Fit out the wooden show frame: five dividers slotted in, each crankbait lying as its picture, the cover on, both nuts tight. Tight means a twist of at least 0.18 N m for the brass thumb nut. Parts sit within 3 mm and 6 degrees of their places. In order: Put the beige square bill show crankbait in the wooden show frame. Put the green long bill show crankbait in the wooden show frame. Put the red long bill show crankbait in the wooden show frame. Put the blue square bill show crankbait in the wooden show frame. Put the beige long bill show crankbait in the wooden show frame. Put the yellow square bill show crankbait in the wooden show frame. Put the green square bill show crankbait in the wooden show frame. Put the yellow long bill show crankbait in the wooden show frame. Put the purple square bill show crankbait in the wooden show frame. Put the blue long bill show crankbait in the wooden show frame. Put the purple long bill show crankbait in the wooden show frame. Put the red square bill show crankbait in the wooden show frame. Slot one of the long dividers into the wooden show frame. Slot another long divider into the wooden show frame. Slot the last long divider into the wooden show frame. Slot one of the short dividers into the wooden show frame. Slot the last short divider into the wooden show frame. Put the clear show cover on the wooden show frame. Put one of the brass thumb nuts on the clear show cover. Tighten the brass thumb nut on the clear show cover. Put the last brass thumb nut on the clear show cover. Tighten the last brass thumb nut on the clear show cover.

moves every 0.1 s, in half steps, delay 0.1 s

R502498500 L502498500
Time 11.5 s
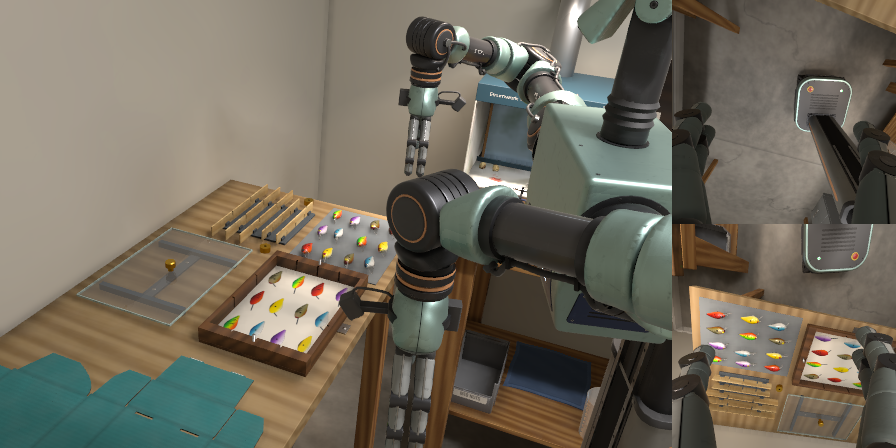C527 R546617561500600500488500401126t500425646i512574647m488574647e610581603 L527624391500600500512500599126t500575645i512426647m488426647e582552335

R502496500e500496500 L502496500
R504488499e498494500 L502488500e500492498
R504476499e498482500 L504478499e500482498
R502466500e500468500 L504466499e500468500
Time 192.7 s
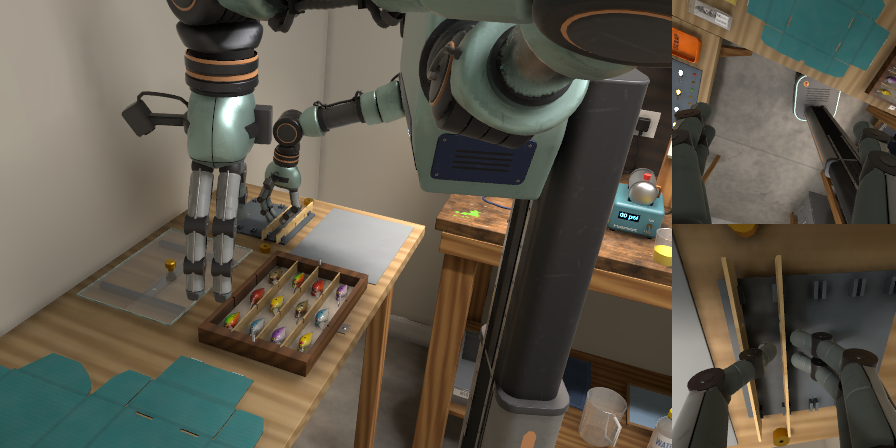C527 R473681606489599504408489537012t500485646i512514646m488514647e550590586 L478574385500600500503500600126t500575645i512426647m488426647e537502334

hold
Rt500504500i500496500m500496500
Rt500505500i500495500m500495500
Rt500505500m500495500
Rt500505500i500495500m500495500
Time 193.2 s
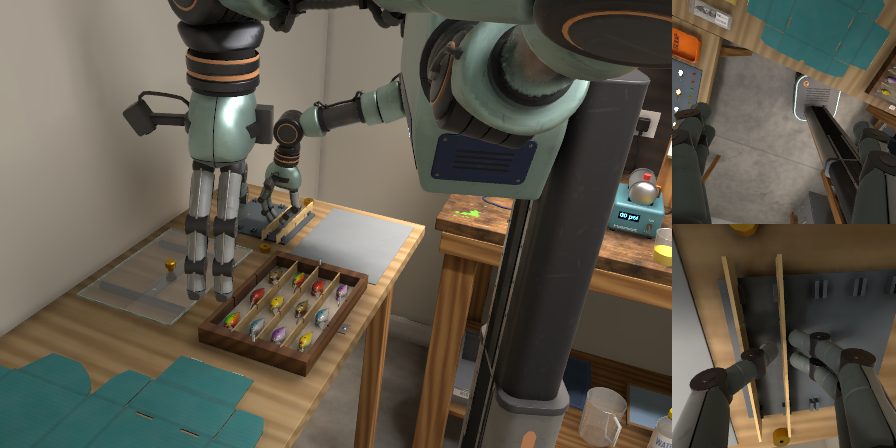C527 R473681607489599504408488537007t500487646i512512647m488512647e550590586 L478574385500600500503500600126t500575645i512426647m488426647e537502334

R502500500t500505500i500495500m500495500
Rt500505500i500495500m500495500
Rt500505498i500496498m500496498
Rt500514492i500489494m500489494
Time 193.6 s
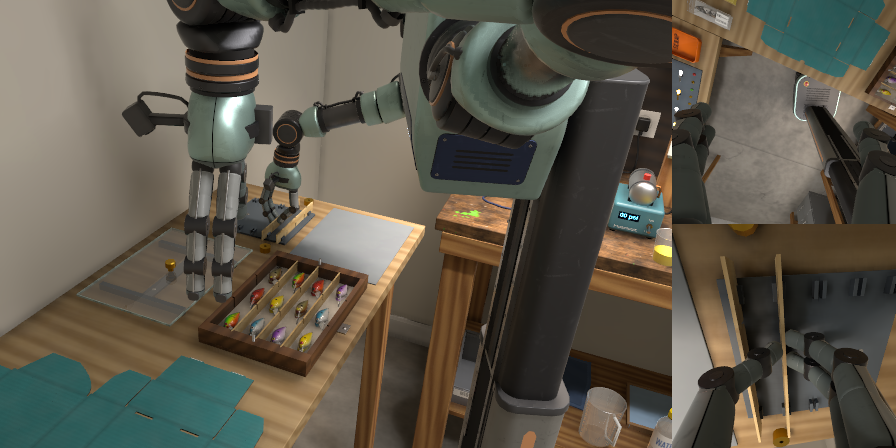C527 R473681607489599504408488537000t500491646i512508647m488508647e550590586 L478574385500600500503500600126t500575645i512426647m488426647e537502334

Rt500523486i500482490m500482490
Rt500524485i500481490m500481490
Rt500524485i500481490m500480490
hold
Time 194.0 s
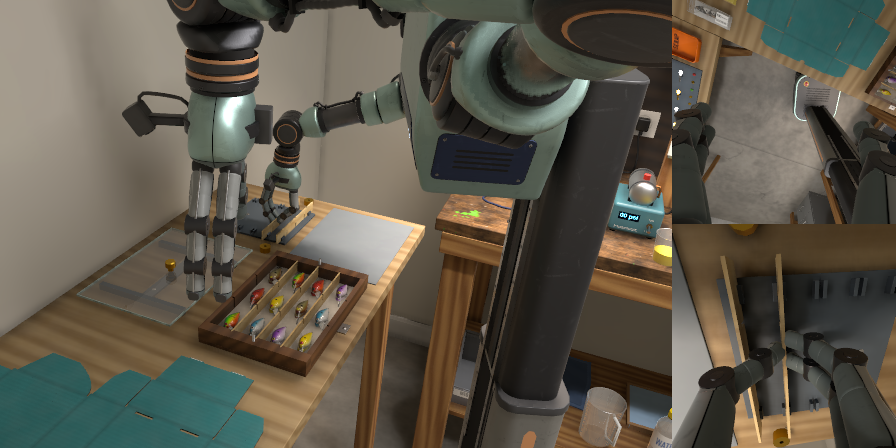C527 R473681607489599504408488537000t500493645i512507646m488507646e550591586 L478574385500600500503500600126t500575645i512426647m488426647e537502334

Rt500523486
hold
hold
R502480500
R502460502
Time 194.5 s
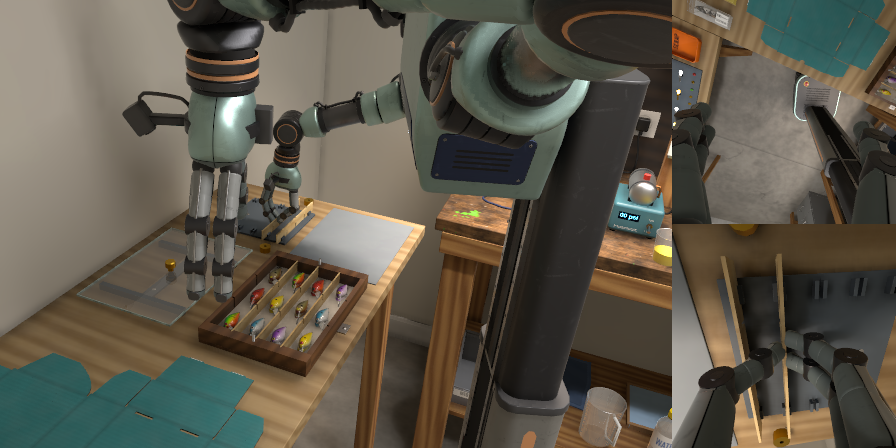C527 R473681606489599504408488537000t500493645i512507646m488507646e550590586 L478574385500600500503500600126t500575645i512426647m488426647e537502334

R502442502
R502436500
R502444500
R502456500
